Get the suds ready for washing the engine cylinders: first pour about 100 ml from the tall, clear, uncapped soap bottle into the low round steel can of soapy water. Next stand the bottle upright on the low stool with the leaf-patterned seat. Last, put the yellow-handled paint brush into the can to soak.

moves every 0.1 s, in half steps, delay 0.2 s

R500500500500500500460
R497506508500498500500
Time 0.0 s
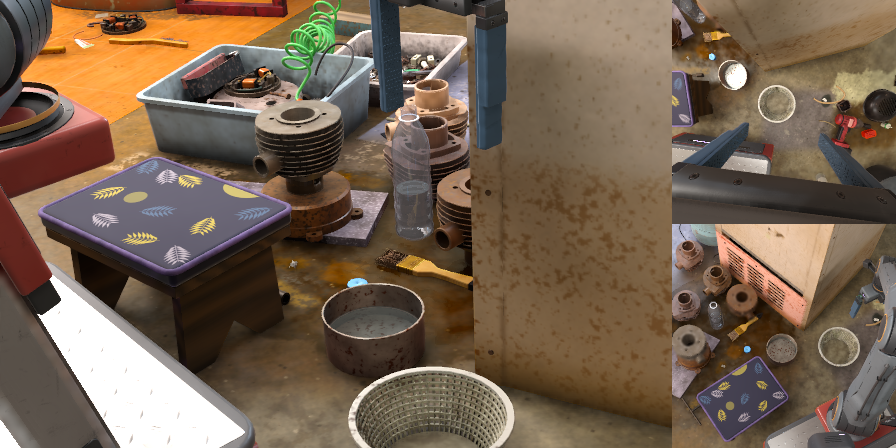C528 R520609507501600500563500422128e435474510

R490514522500496500500
R483524540499494498500
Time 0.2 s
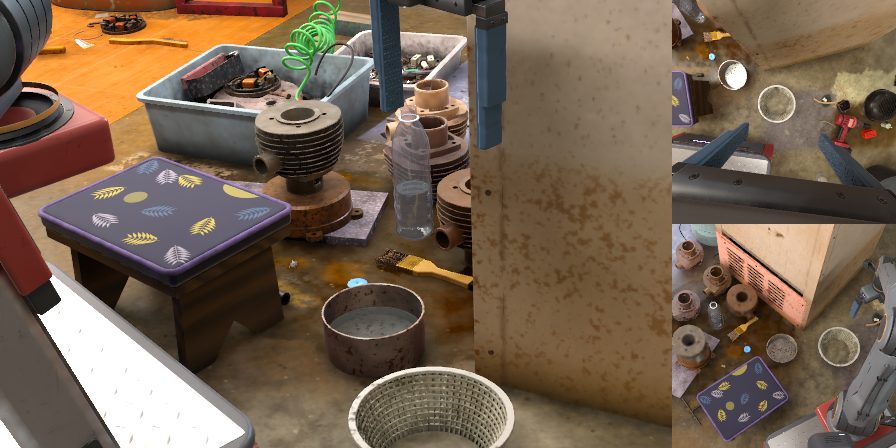C528 R520609507501600500563500422128e436474510

R475534559500490496500
R473542573501488493500
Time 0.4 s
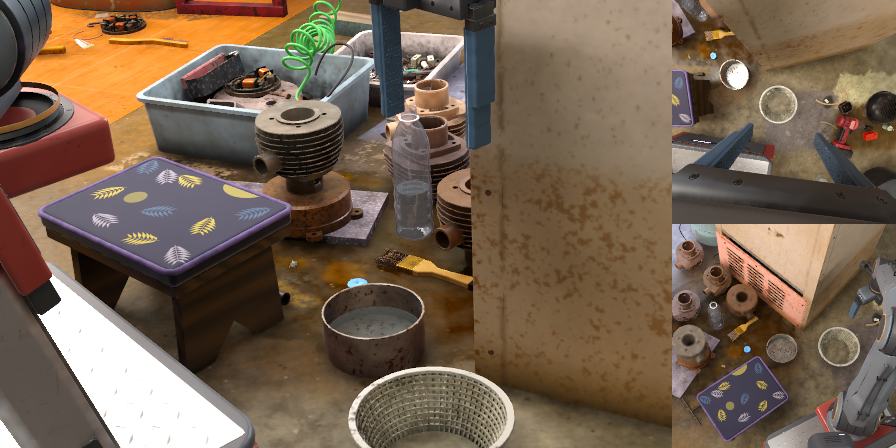C528 R518611510501600500564500423100e436474510

R476544585502488488500
R478546590503486486500
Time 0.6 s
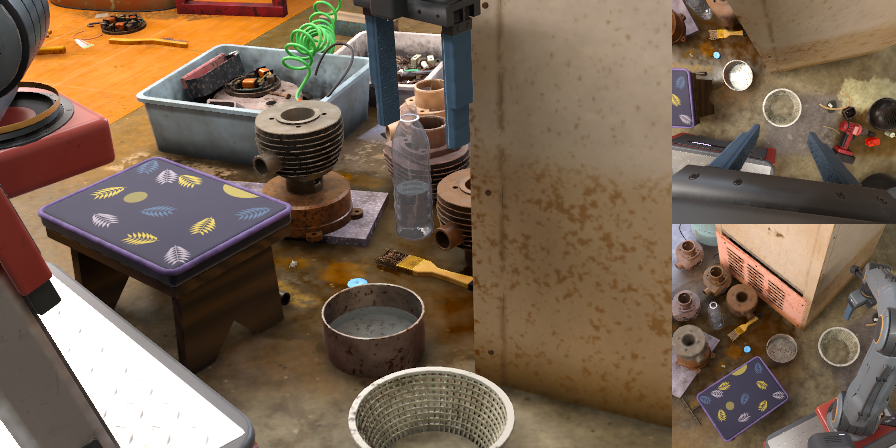C528 R515615517503600500567498426088e435474512

R482544593505486482500
R484544594507488482500
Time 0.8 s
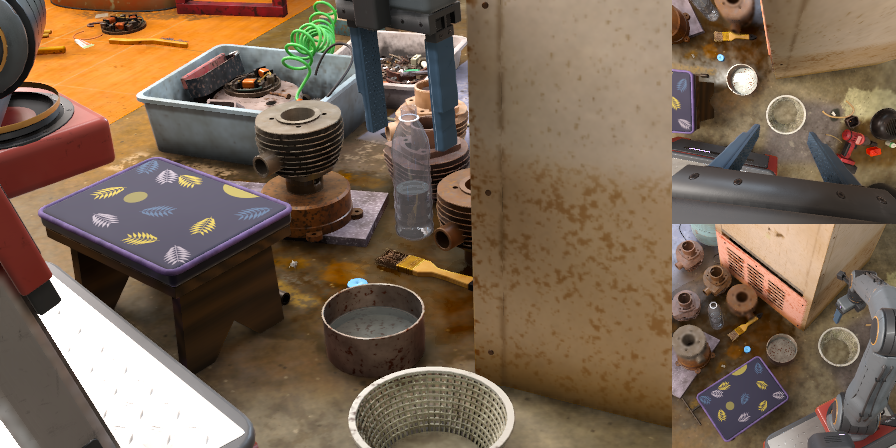C528 R513620527508600500571495429088e435474514

R485542596510488483500
R489542599513488484500
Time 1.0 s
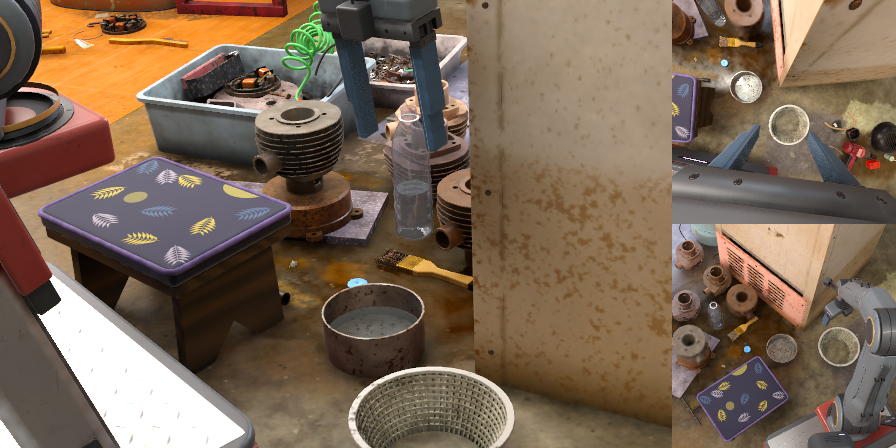C528 R511625537514599502574491433088e435474517

R491540600514488483500
R491540600514490483500
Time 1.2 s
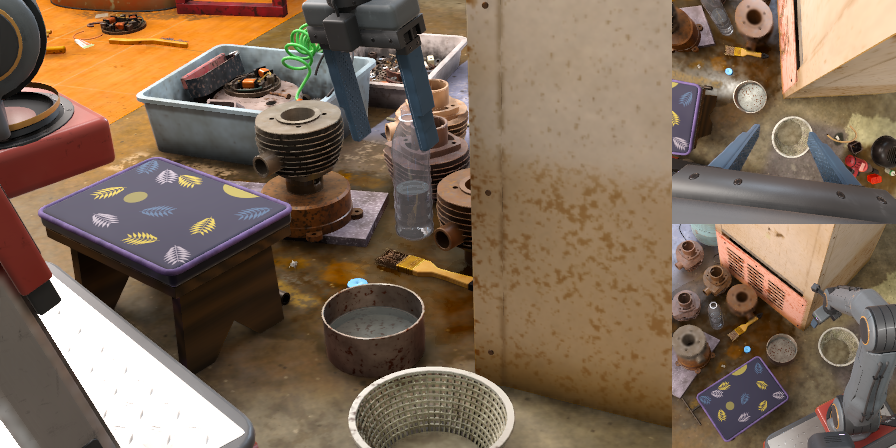C528 R509630548520598506576488436088e437475520

R492540602515490485500
R492540602518490486500
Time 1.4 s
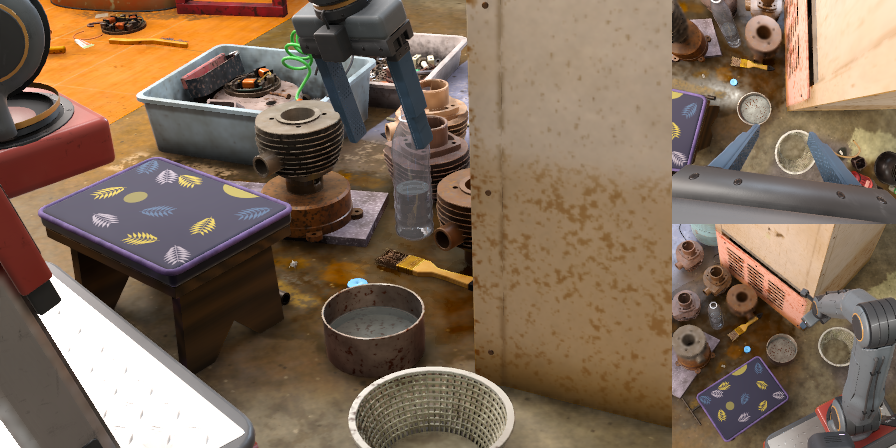C528 R508634559526596512578486439088e440476525

R492538602518492486500
R492538606520494487500
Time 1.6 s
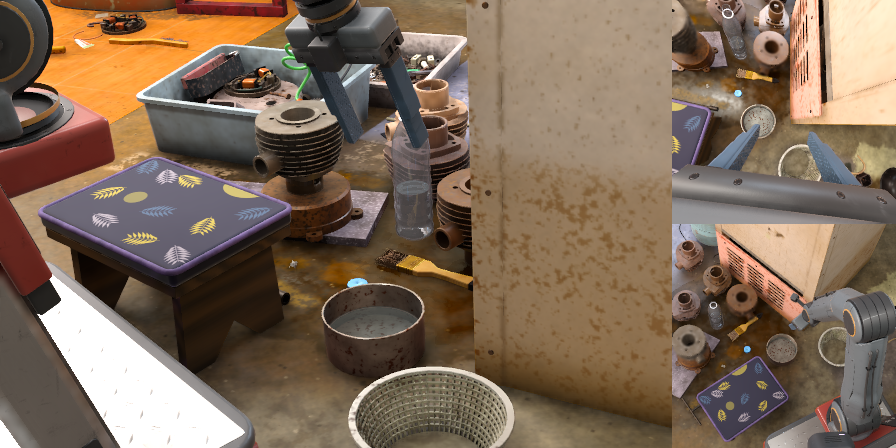C528 R508639569531593518579485441088e443478530

R494540605521494489500
R495540605524494490500
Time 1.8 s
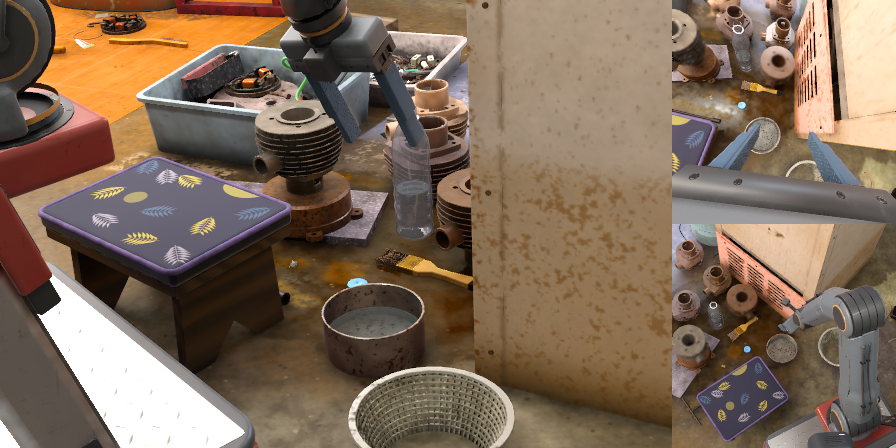C528 R507643580535590525580485442088e447481536

R497540604524494490500
R500540605526494491500
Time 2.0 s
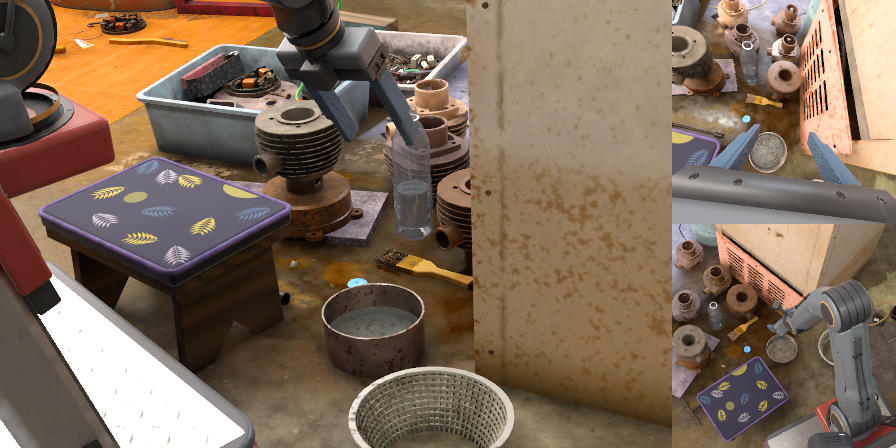C528 R506647592538587532581486443088e451485544

R501540602526496491500
R503542601526498491500
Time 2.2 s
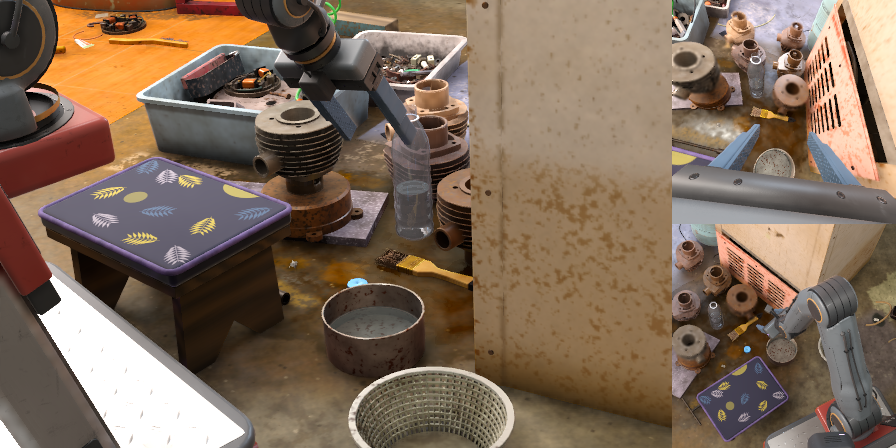C528 R505652603540582540581488443088e455490552

R505542601527498492500
R506544598527496492500
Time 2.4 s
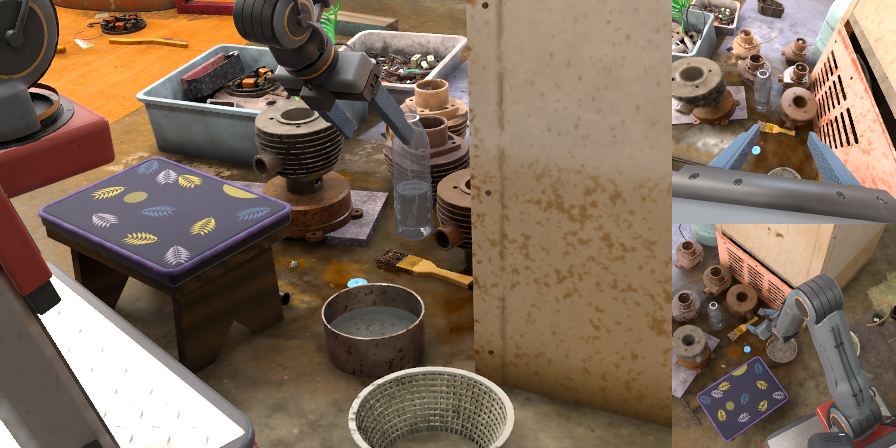C528 R505656614542577548582491443088e458497560

R507548597525496493500
R509552592522496495500
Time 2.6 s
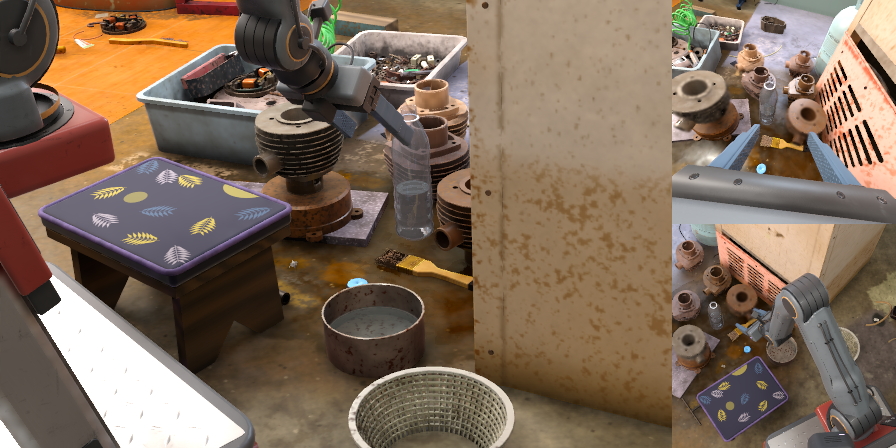C528 R506661625544570556582494443088e461505569

R513554584516496497500
R512552569510496498500
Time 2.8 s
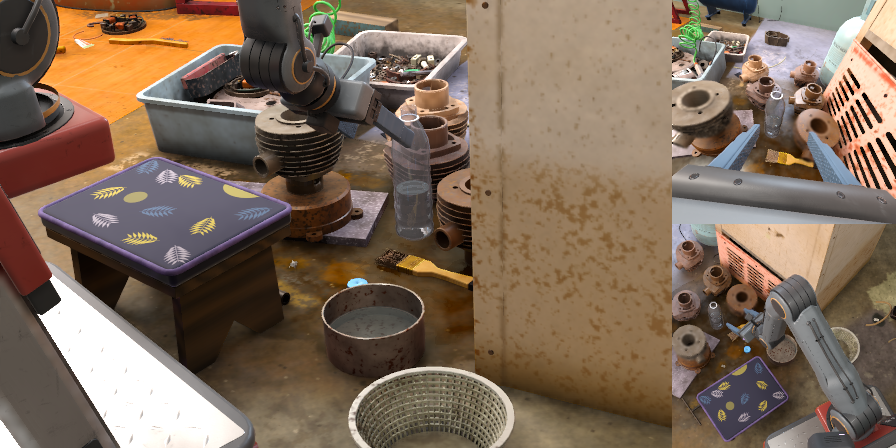C528 R506666636544564562583497444088e464514577

R512548553506498498500
R510540539504500498500
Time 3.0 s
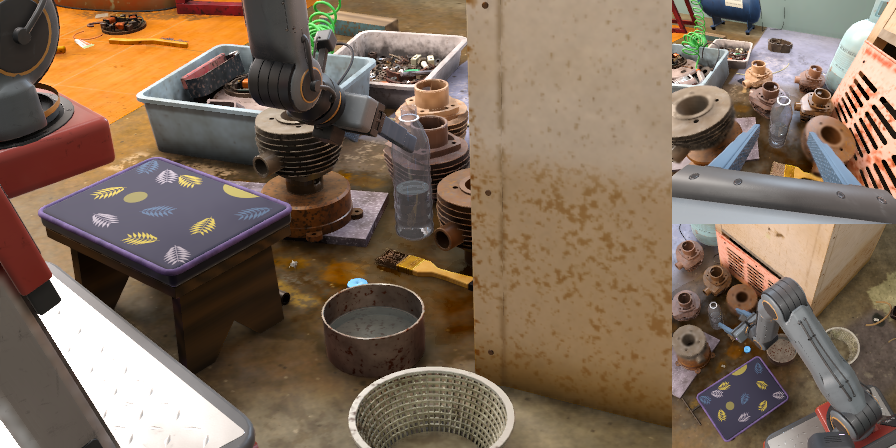C528 R507672644544561566583500445088e466523583

R509530525
R506518513
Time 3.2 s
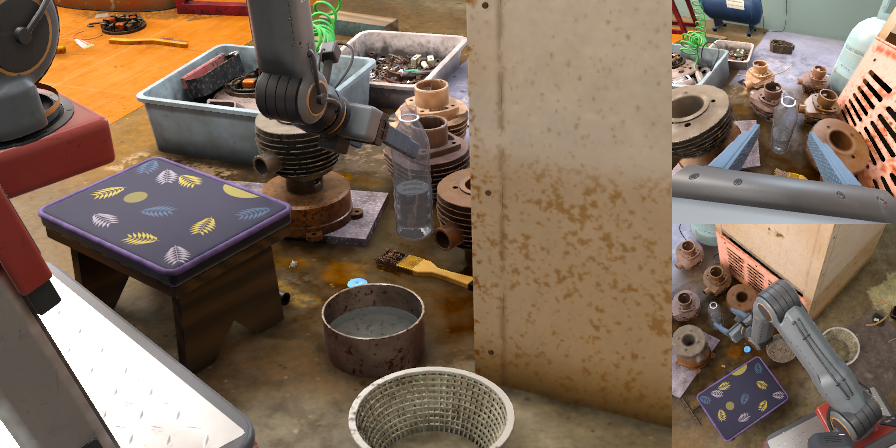C528 R508677650544559567584500445088e466530587

R502508506
hold
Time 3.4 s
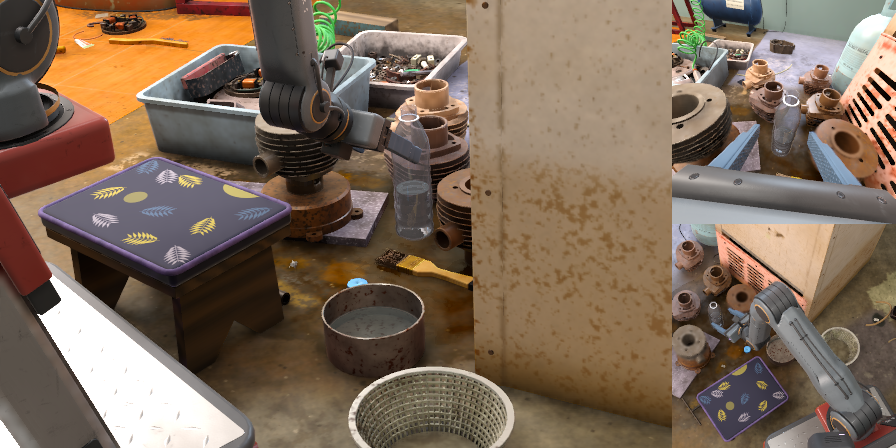C528 R509680652544559568584500445088e467534589

hold
hold
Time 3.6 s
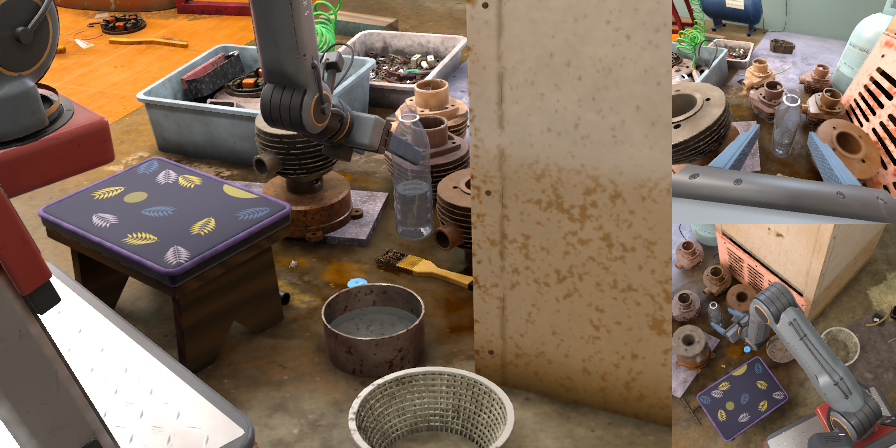C528 R509681653544559568584500445088e467535589

R506508504
R511518510
R515528520
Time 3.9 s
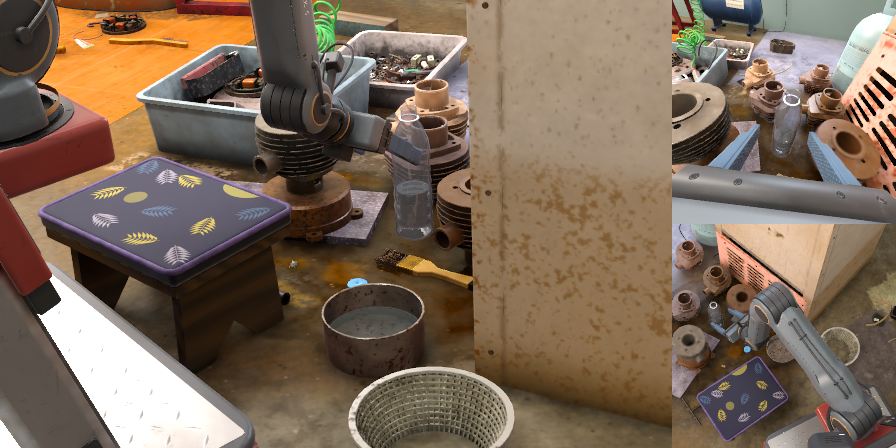C528 R509681652544559568584500445088e467535589

R520536526
R524546531
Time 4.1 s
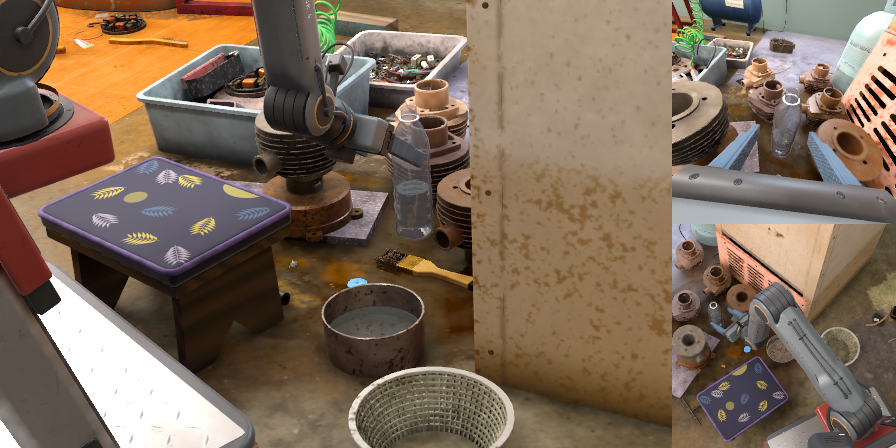C528 R510683654544559568584500445088e468537590

R526550535
R523550533
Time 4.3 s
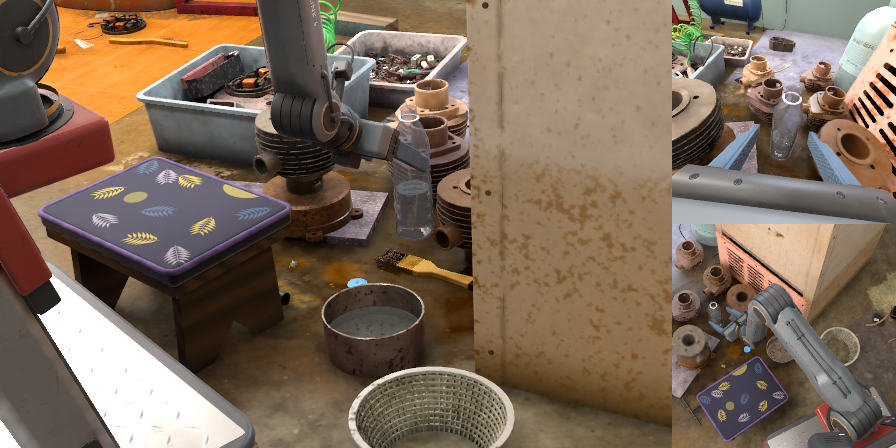C528 R513687656544559568584500445088e469542591

R521548534
R519542529
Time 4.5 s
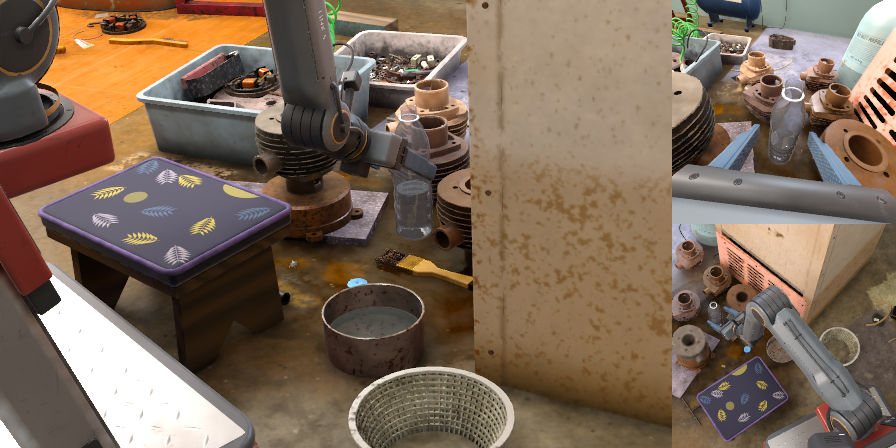C528 R515692660544559568584500445088e470548593

R517534523500500500483
R512524519
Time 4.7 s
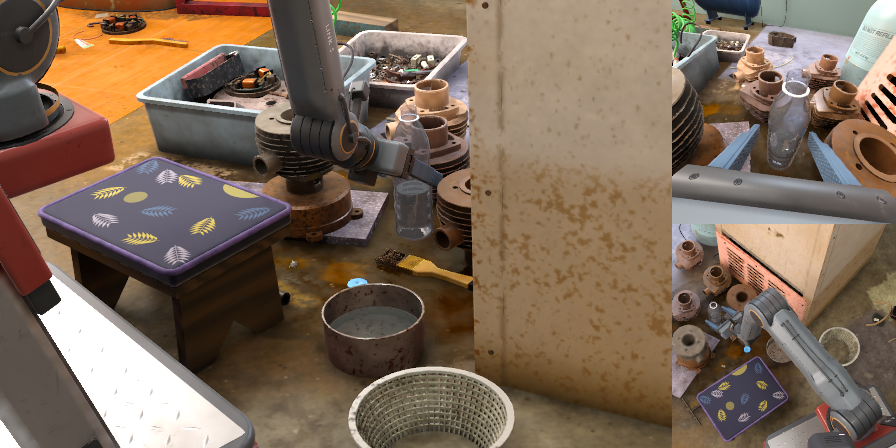C528 R518698664544559568584500445088e470554594

R507518512
hold
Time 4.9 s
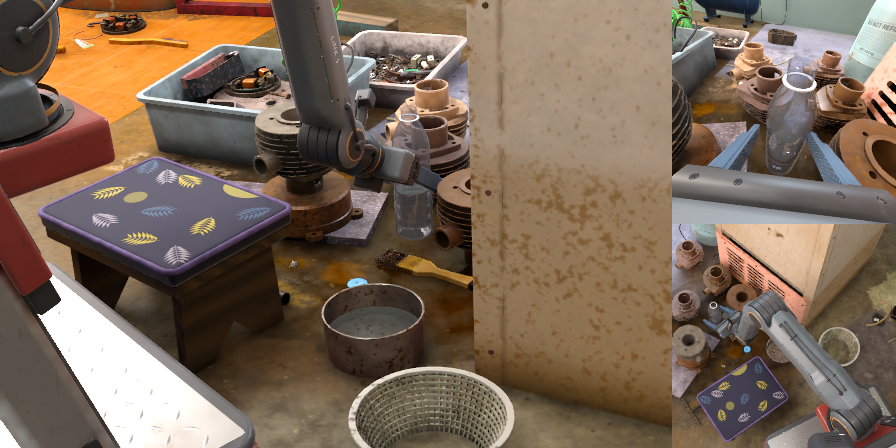C528 R520702667544559568584500445088e471559595

R501502502
R500500500
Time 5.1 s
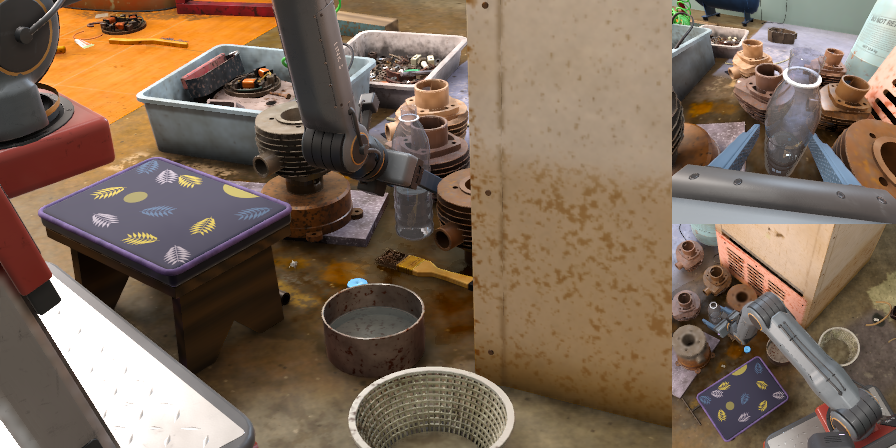C528 R521704668544559568584500445088e471561595

hold
hold
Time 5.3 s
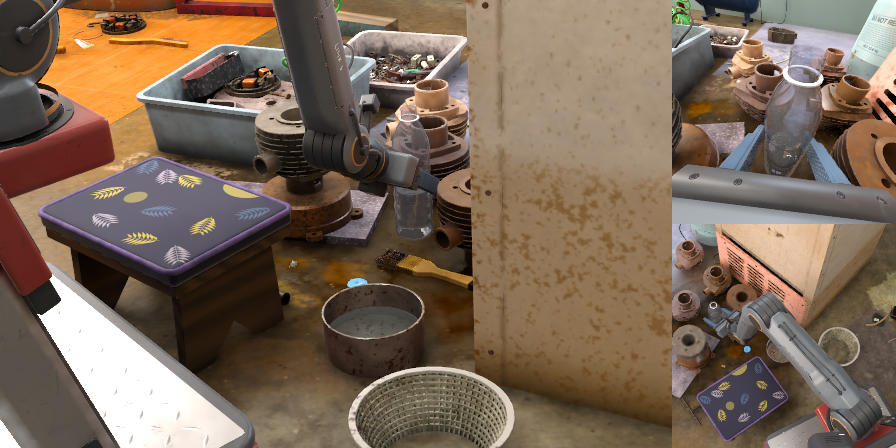C528 R521704669544559568584500445071e471562595

hold
R500500500500500500497
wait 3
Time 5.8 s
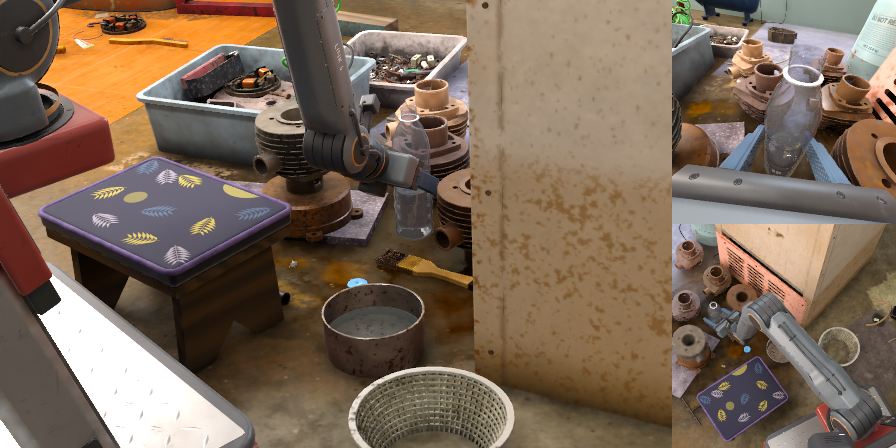C528 R521704669544559568584500445071e471562595

R500500500500500500497
hold
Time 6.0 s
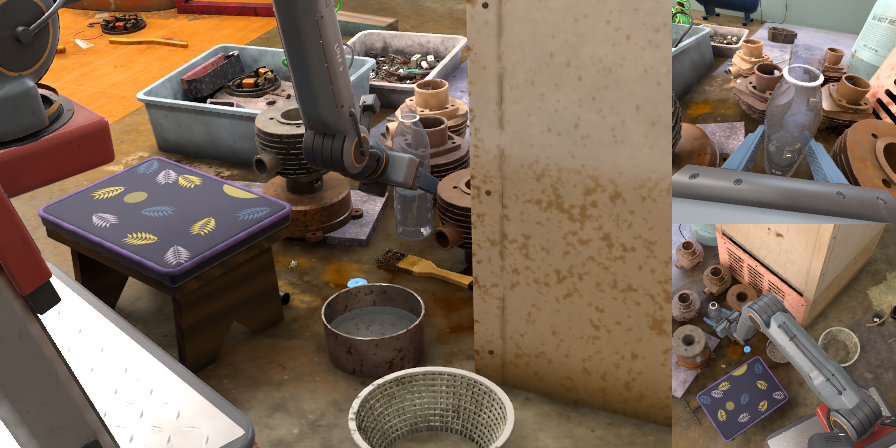C528 R521704669544559568584500445068e471562595

R500500500500500500497
hold
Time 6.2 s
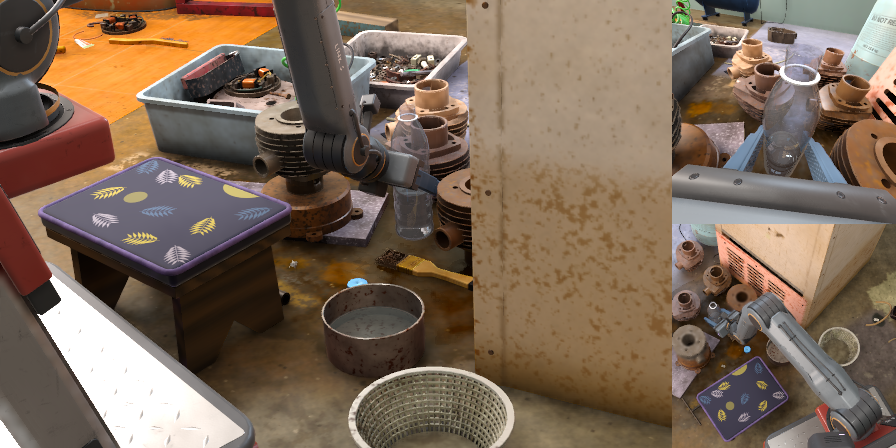C528 R521704669544559568584500445065e471562595

R500500500500500500497
hold
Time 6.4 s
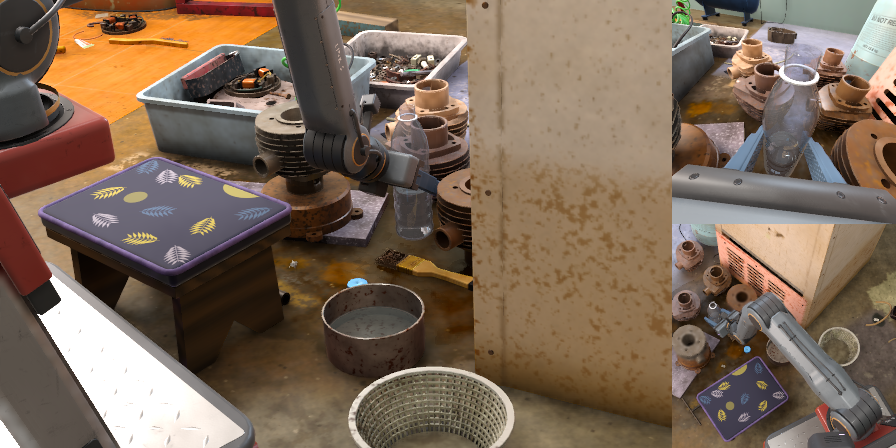C528 R521704669544559568584500445063e471562595

R500500500500500500497
R498500501500500500497
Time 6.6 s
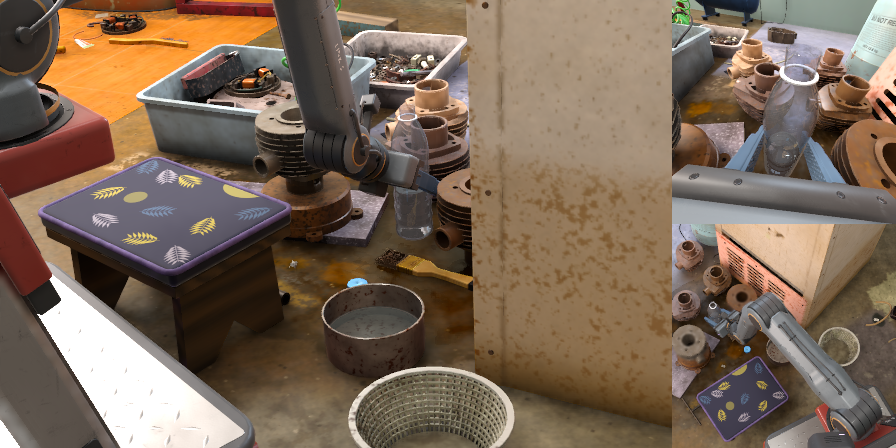C528 R521704669544559568584500445062e471562595

R498500501500500500497
R500500500500500500497
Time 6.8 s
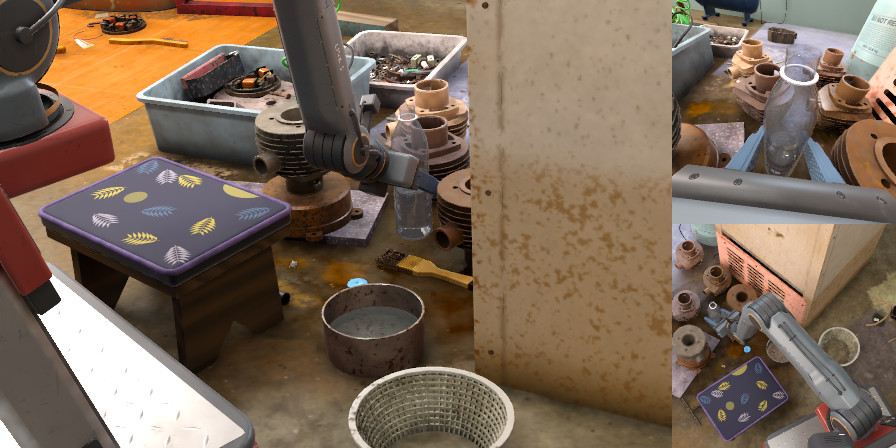C528 R521704669544559568584500445062e471562595

R500500500500500500497
R499492498500500500497
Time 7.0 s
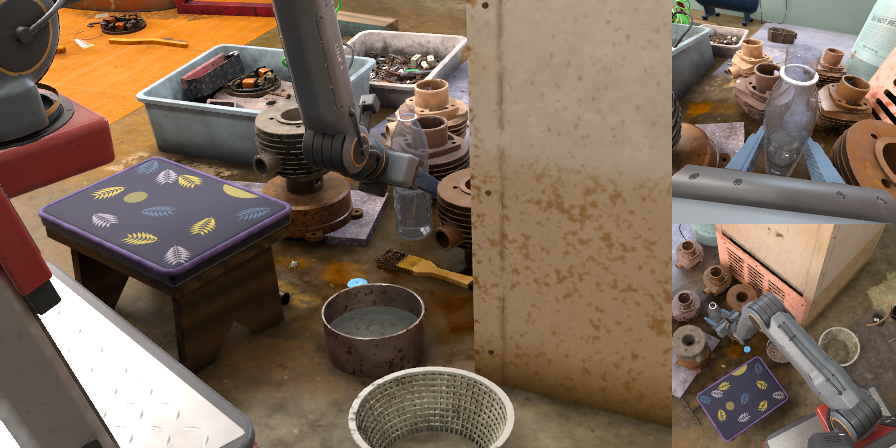C528 R521704669544559568584500445061e471562595

R498474496500500500497
R500450491500500500497
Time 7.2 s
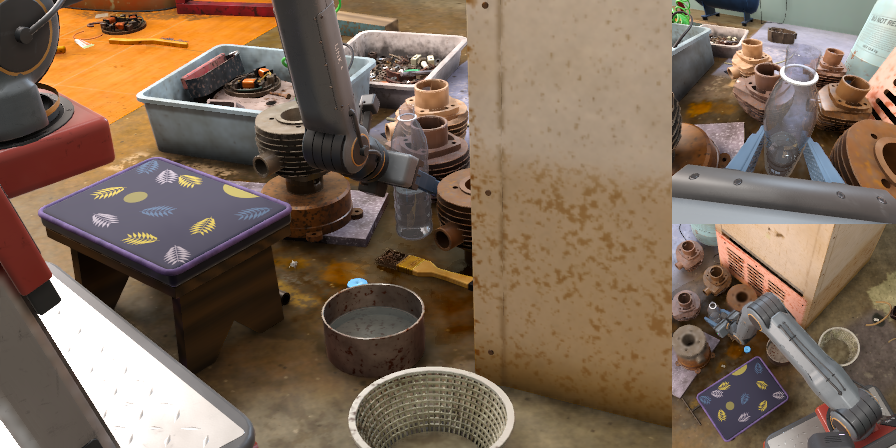C528 R521704669544559568584500445061e471562595

R498428479500500500497
R492418462500500500497
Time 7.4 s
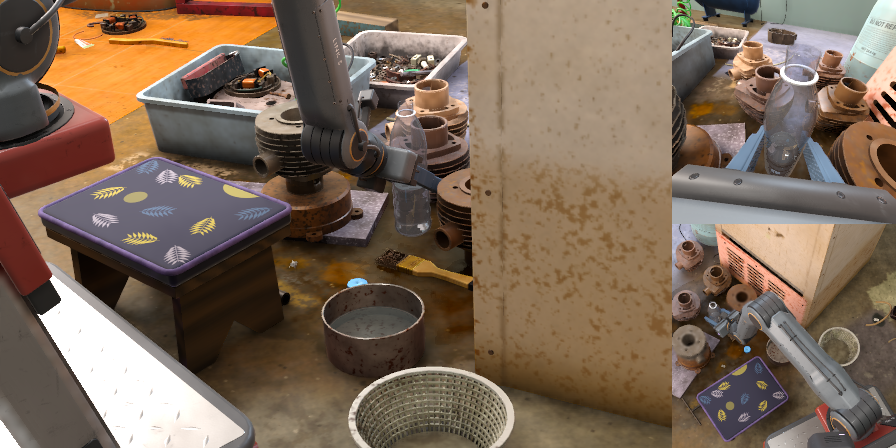C528 R520701668544559568584500445061e471559595

R488416447500500500497
R484420433499500503497
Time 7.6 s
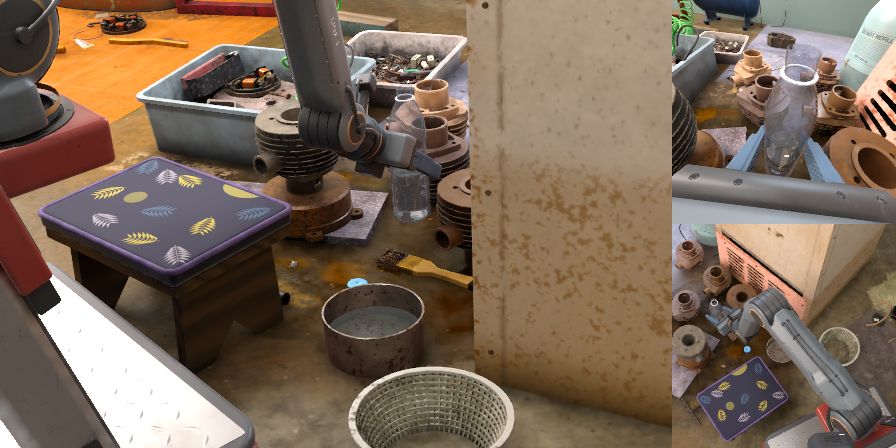C528 R520692665544559568584500445061e471552593

R479426426498500505497
R475434422494502511500
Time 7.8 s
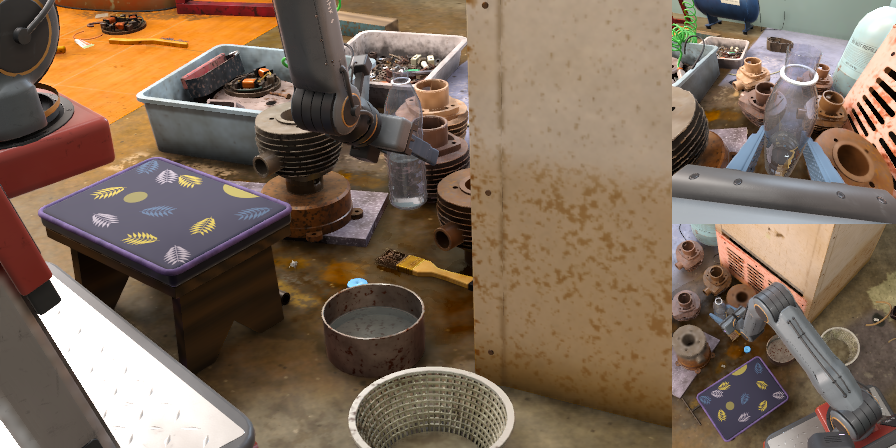C528 R518683658544559567584500445061e470542590

R470442417490502517497
R466452412486502523500
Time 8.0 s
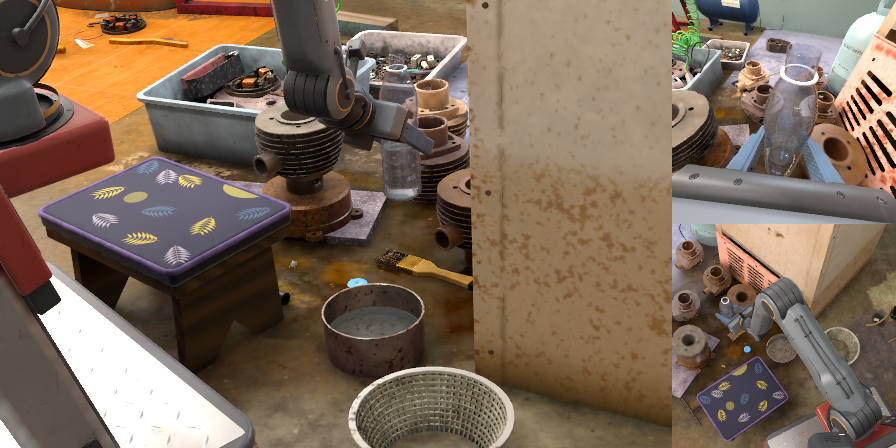C528 R516676650543561566583501445061e470532585

R463462411482504530497
R460472413481504532500
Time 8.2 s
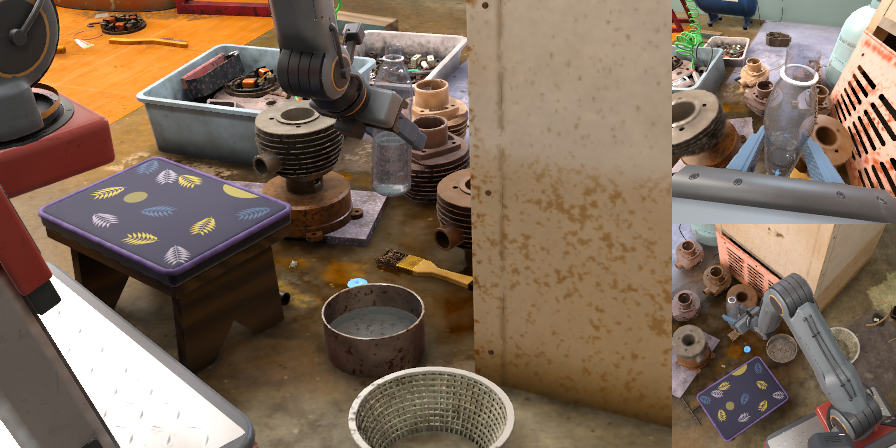C528 R513670640538567563583505444061e469522579

R459480411480504530500
R460488417480502528497
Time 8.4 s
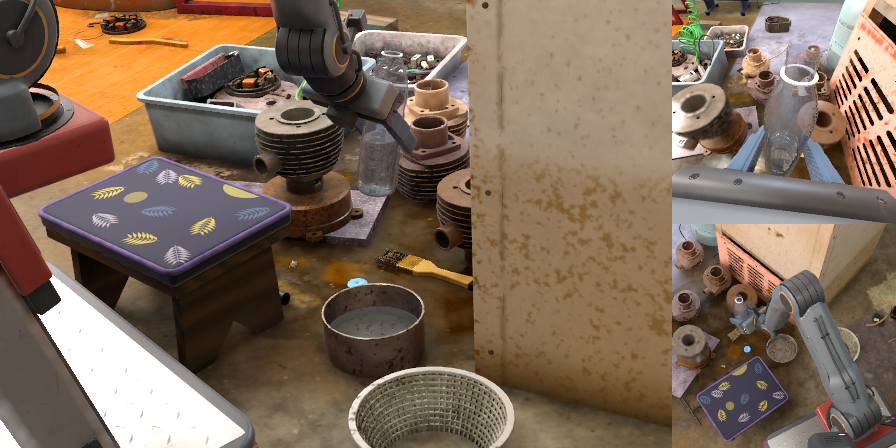C528 R508666631531575558581511442061e468513571

R464494426483502525500
R467500434486504523500
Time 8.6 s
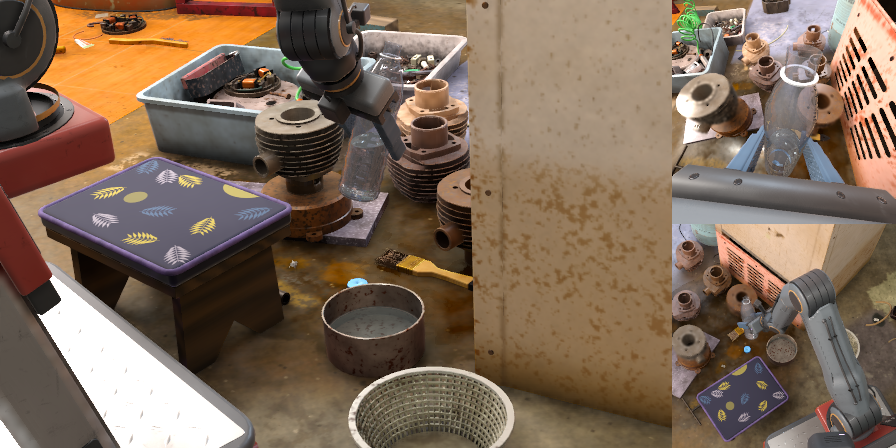C528 R504664621523582552579516440060e466506565

R468504442487504521497
R471508447486502519500
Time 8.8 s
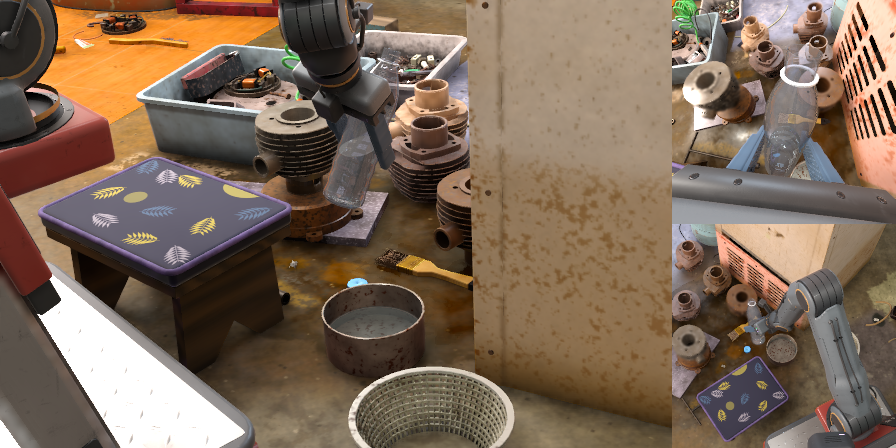C528 R500664613516587547577519439060e465502560

R472510451488502518500
R472512451488502518500
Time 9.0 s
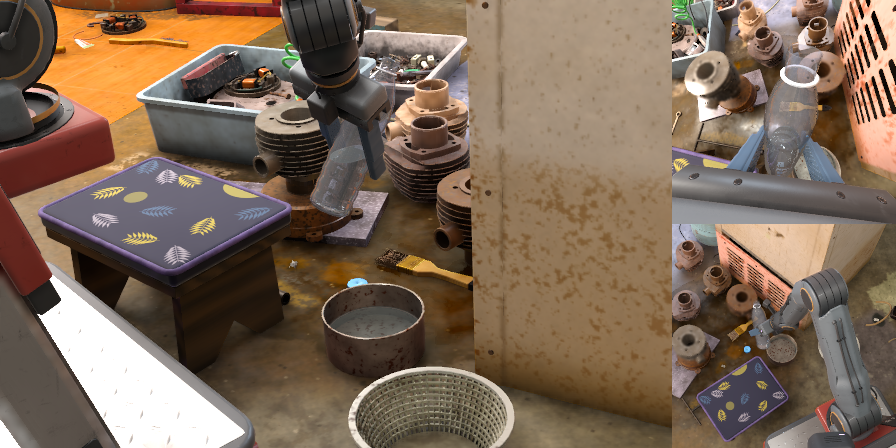C528 R496664607510590543574522437060e466500557

R468514453488502518497
R468520451486502519500
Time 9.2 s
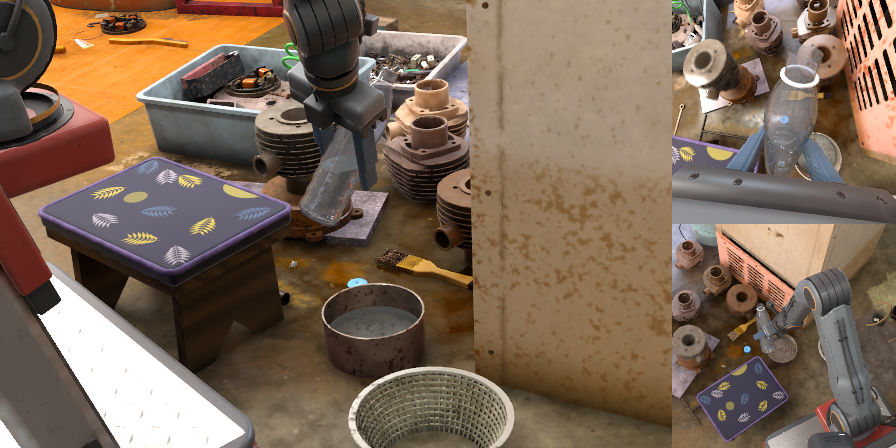C528 R493666602504592539572525435060e466499556

R465524450487502521500
R459530446486502523497
